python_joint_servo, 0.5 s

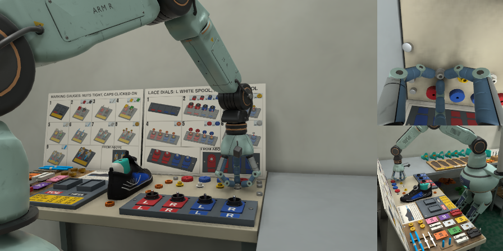R joints 20 51 74 4 47 -92, 552 -213 8, 0 -1 -100, 34 94 -1, 19, tips 0 -19 132, 15 9 132, -14 8 132. Torso joints 261. Base. Camera -264 -337 265, 95 31 -10, 30 -95 -4
arm.servo_j([0.348, 0.883, 1.295, 0.063, 0.821, -1.614])
arm.gripper.move(0.019)
arm.move_thumb(0.000, -0.019, 0.132)
arm.move_index(0.015, 0.009, 0.132)
arm.move_middle(-0.014, 0.008, 0.132)
torso.move(0.261)
base.move(0.000, 0.000, 0.000)

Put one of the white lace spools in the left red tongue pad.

arm.servo_j([0.348, 0.882, 1.296, 0.063, 0.821, -1.614])
arm.gripper.move(0.007)
arm.move_thumb(0.000, -0.012, 0.132)
arm.move_index(0.009, 0.005, 0.133)
arm.move_middle(-0.008, 0.005, 0.132)
